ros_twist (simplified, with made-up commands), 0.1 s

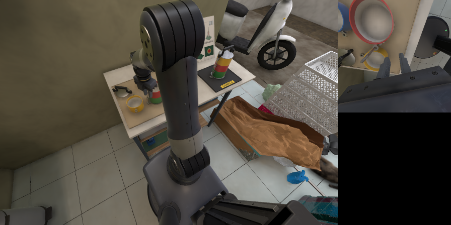R 470 -22 167, 0 -1 -100, -90 -44 0, 26. Base. Camera 1 118 718, 46 -27 -84, -51 -86 0

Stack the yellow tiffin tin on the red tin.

twist: {linear: {x: 0.044, y: 0.157, z: -0.030}, angular: {x: -0.04, y: 0.10, z: 0.68}}
gripper: {position: 0.026}
cmd_vel: {linear: {x: 0.000, y: 0.000}, angular: {z: 0.00}}
